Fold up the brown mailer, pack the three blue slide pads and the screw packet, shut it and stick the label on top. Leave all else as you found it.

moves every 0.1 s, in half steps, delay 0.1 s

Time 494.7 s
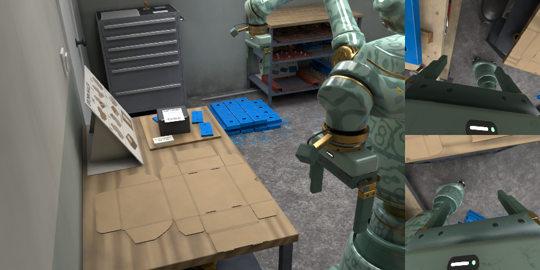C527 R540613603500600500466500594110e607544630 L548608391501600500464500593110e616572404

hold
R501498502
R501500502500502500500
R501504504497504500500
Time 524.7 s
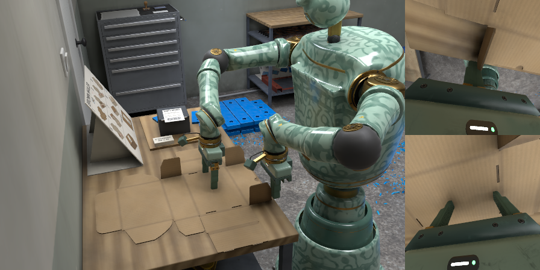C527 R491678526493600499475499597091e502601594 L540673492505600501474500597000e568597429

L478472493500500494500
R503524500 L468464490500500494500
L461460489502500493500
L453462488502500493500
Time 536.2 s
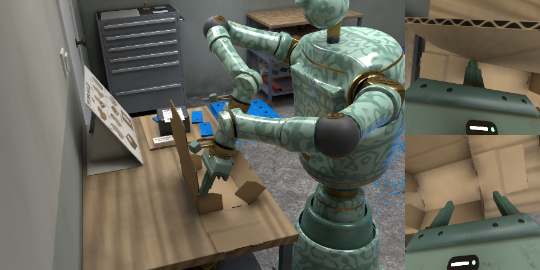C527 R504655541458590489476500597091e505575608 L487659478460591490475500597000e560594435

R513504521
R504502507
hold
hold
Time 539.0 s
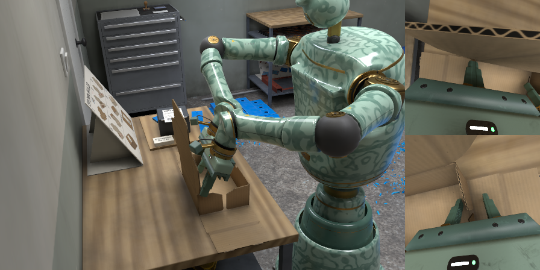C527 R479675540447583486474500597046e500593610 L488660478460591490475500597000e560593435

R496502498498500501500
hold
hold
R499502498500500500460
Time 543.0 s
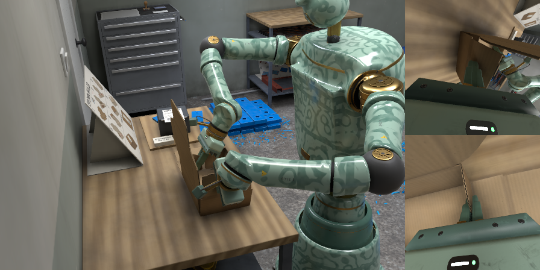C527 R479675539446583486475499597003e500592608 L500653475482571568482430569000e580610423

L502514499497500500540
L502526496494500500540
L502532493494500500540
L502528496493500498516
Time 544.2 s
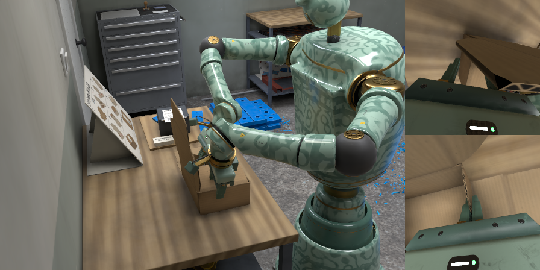C527 R479675539446583486475500597003e500593608 L497657484489593535477463590055e567602429

L499532508468498509500
L500532500471498515500
L502530496472498519500
L502528496474496522500
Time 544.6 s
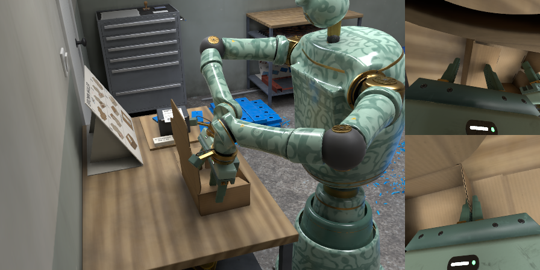C527 R479675539446583486474499597003e500592608 L497664485481597514477482596056e563600432

L502530499475496524500
L503530497478496524500
L502532499478496524500
L502532499480494523500
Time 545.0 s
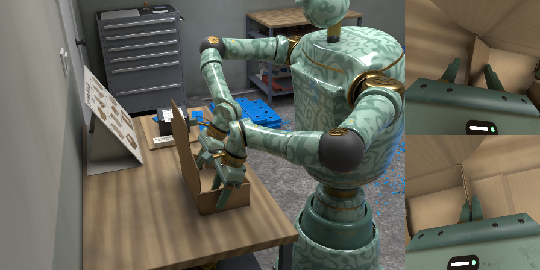C527 R479675539446583486474499597003e500592608 L497670484463593496476495597056e562602433

L502520499487496516500
hold
hold
hold
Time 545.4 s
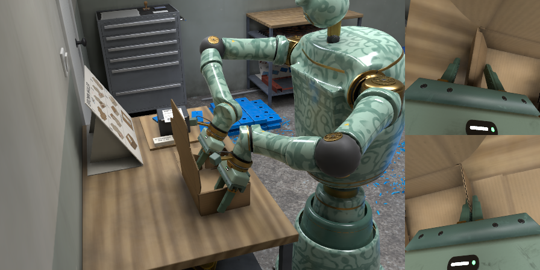C527 R479675539446583486474499597003e500592608 L497673484455588488474500597056e561605434

L503502492500500500460
L504506486500500500460
L504504489500500500460
L504502489497500500472
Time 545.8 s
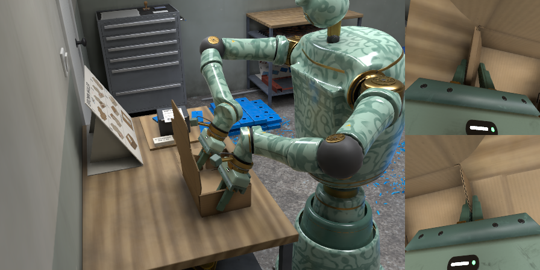C527 R480675538446583485473500596003e500593608 L497673483454588489475499597024e562605433

hold
hold
L501506502
hold
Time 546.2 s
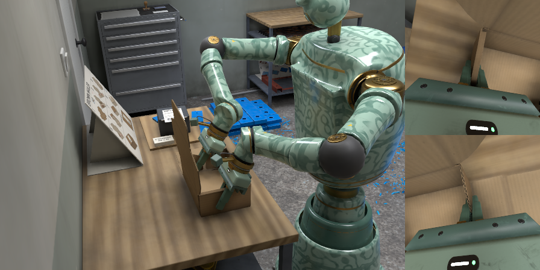C527 R480674538446583485473500596003e500593608 L498673482454588487474500597009e563605432

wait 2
L501506502502502499509
hold
L500512503
L500516503
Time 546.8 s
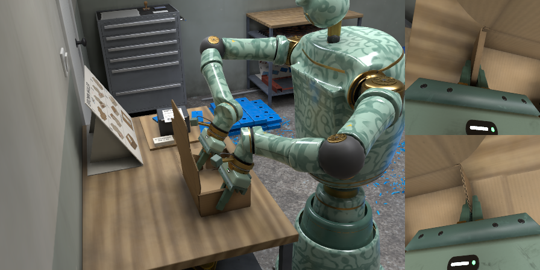C527 R480674538446583485473500596003e500593608 L498673482454588487474500597010e563605432

L501520502502500499509
L501524502
L498524501
L498526501
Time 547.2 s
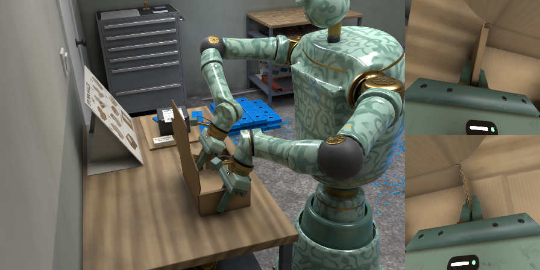C527 R480674538446583485474500596003e500593608 L498675482456589488474500596010e562606433

L497526500500502503500
hold
L497524500
hold
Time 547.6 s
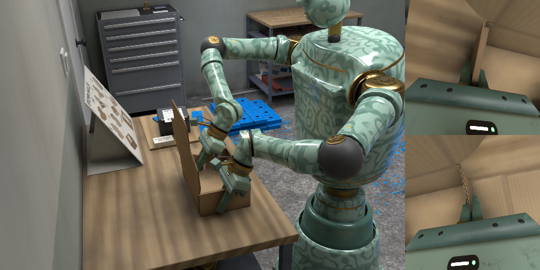C527 R480674538446583485474500596003e500593608 L498676482456589488474500597010e562606433

R494504502498502501510 L497522500498502504490
L497518500
R500498503502500499500 L497514500
R514460504505500488500 L497508500
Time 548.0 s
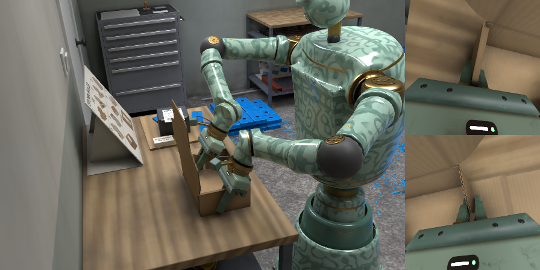C527 R479675539446583486474500597013e500593608 L498676482457589488474501597009e562606433

R526422509506500476500 L497504497501502504500
R530414514505500469500 L501500483507500508500
R524428519501498467500 L507500462512500508500
R508458525491496468500 L513500441511502507500e565498462
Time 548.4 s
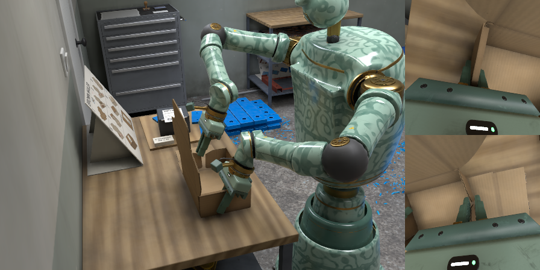C527 R484660541462592488474502597013e502583613 L498676480455589491474496597009e564607431

R493488535482494470500 L517500430507500505500
R482506544477494473500 L517500428507500505500
R478514545475494474500 L516500433
R478518545472494474500 L512500456503500503500
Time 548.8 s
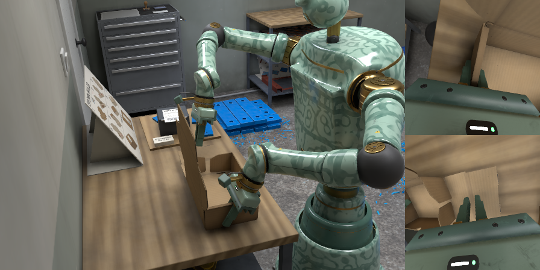C527 R483658549483595474472521594013e503586630 L502675465453588497474490596009e579606423

R478518545472494474500
R475516548474494475500
R477516546474494475500
R480524538474494475500
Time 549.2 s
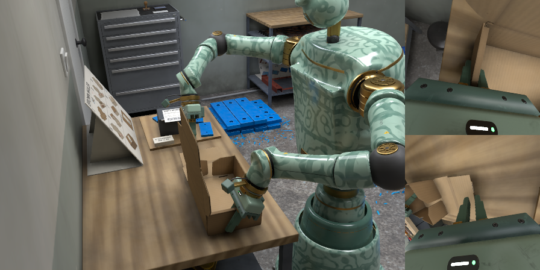C527 R478662559503589455475545586013e507598646 L503675462453588498475489596009e584606422

R485534526470496478500
R494548508470498484500
R501556489471498491500
R510540465480500496500
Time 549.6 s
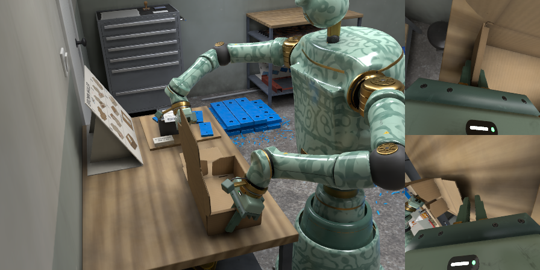C527 R475671564517576437481565573013e511610652 L503675462453588498475489596009e584606422

R515514450490500498500 L500500500500500503500
R515472447e485484476 L498500501497500503500
R515440453 L498502501493500501500
R516428452 L498502501490500501500
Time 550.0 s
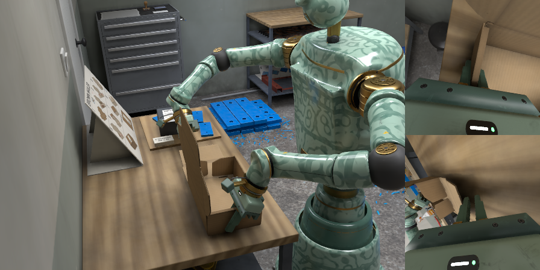C527 R478670554518571432481571568012e509615649 L503675462453588496475491596009e584606422

R517434446 L498504501490500501500
R521448435 L500504503490500501500
R524458424 L500504503490500501500
R524476421
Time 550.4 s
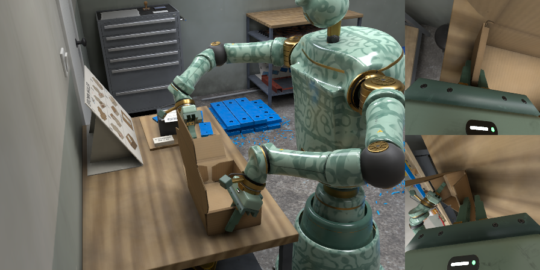C527 R482656539518571432481570568013e505606640 L503676462456589488474500597009e580606423

R523488428 L498504501
R515494453
R506498479e494492481
hold
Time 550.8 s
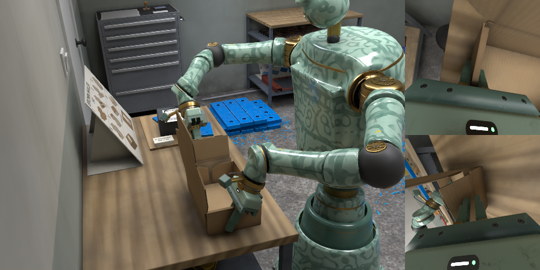C527 R485654528518571432481571568013e502605632 L503676462456589488474500597009e579606423

hold
hold
R500510500503500500540
R498522501506500500540
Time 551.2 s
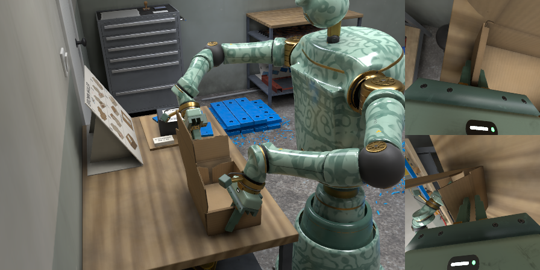C527 R485654528518571432481570568013e502604631 L503676462456589488474500597009e579606423

R500528503507500502540
R502524499510500502540
R507510486517500504535
R509494474526500506500
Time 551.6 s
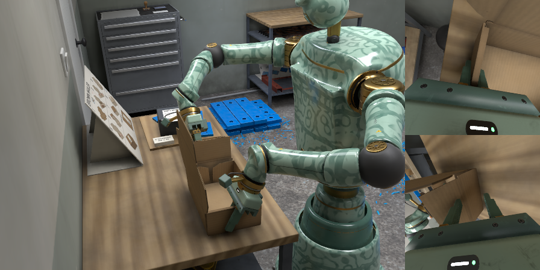C527 R485660528517576437480565573053e501605629 L503676462456589488475500597009e580606423

R511486467531500508500
R510486465529500509500
R511490461529500509500
R514500461526500509500
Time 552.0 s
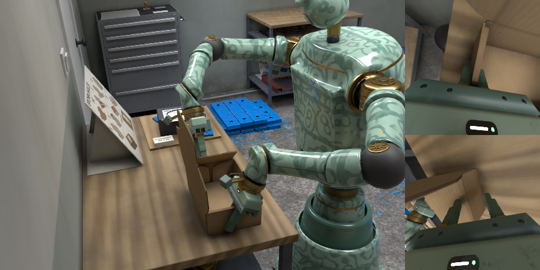C527 R486657521511589455477546586055e500594616 L503675462455589490474498597009e580606423

R512516471526500512500
R507528484526500518500
R503532495521500524500
R500534503518502530500
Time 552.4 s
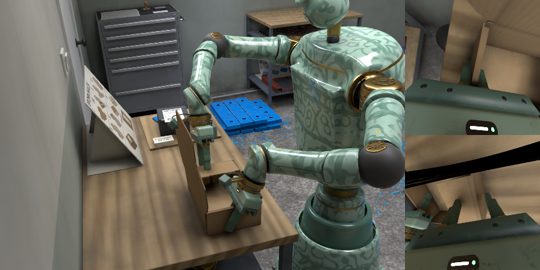C527 R488661516501596473474526593056e502588600 L503676462456589488474500597009e579606423

R500530506513504531500e517468462
R500528503512504532500e520468459
R500530503510504531500e522474452
R501534504509504532500e524480451
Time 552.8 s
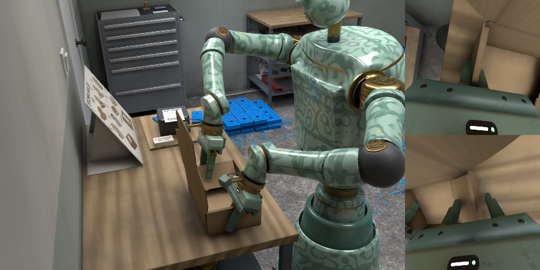C527 R488667516477596482472511595056e506581591 L503676462456589488474500597009e579605423

R501532504507506533500e519496457
R501528504505506533500e511514464
R501518502501502520500
R500508500501500507500
